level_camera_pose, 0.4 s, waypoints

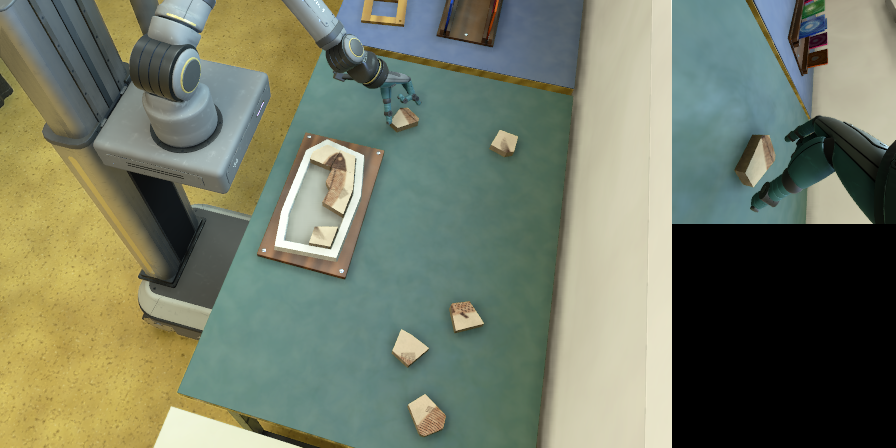R 156 981 854, 32 85 -42, 79 0 61, 54, tips 12 -6 105, 13 85 105, 5 37 62. Base. Camera 1025, 0 87 49, 100 0 0
R539745463532585458579500561054t500500500i500500500m500500500 B500500500

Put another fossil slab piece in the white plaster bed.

R539747464533585458579500562053t500501500i500499500
